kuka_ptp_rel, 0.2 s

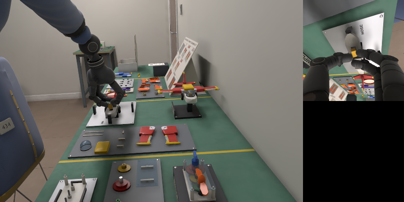R joints 136 19 -101 130 -52 21 46, 497 131 64, 13 28 -95, -96 26 -6, 1, tips 0 -13 159, 15 15 162, -15 5 157. Torso joints 340. Base. Camera 728 -858 398, -6 95 -32, 100 4 -6

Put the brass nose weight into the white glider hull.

PTP_REL {A1 -0.22, A2 0.01, A3 -0.10, A4 0.25, A5 0.02, A6 -0.39, A7 0.05}
GRIP(0.0)
SET_index({index_x 0.0, index_y -1.5, index_z -1.7})
